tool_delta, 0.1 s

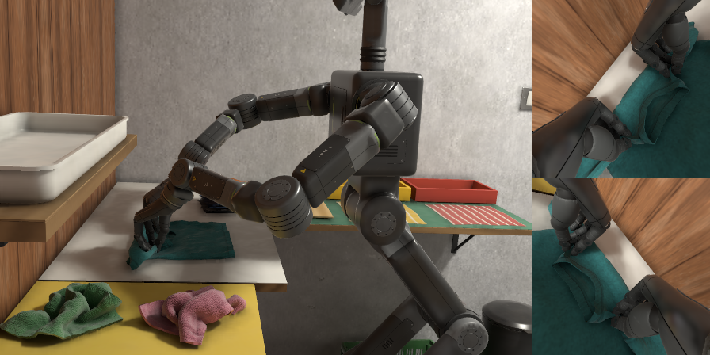R -273 465 1477, 0 100 0, -87 0 -49, 0, tips 16 37 126, 21 51 126, 4 52 126, -13 47 122, -28 49 109. L -258 465 1325, 0 100 0, 95 0 -32, 0, tips 16 -39 125, 22 -52 126, 3 -47 124, -12 -47 121, -28 -49 110. Base. Camera 1283, 1 20 98, 100 -5 0

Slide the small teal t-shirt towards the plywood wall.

R500499503500500500500t504540479i498479490m501489494r500500500l500500500 L500500502500500500501t504463480i496523489m502507496r500500500l500500500 B500500500
